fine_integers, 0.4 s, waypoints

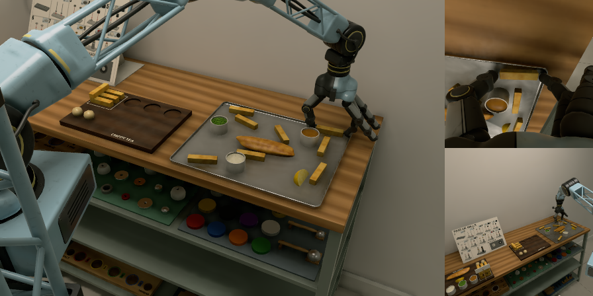R 688 -616 889, -1 -3 -100, -26 -97 3, 85, tips 0 -55 176, 30 124 157, 0 53 178, -30 123 158. Camera -404 -406 1600, 80 8 -60, 10 -99 1
68815,-61595,88908,30877,-4045,-89,8491,0,-5530,17589,3034,12448,15717,0,5291,17834,-3034,12340,15822

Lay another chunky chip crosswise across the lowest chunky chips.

68806,-61653,88810,30808,-4213,-124,7625,0,-5044,17582,3034,12398,15772,0,4716,17823,-3034,12478,15670
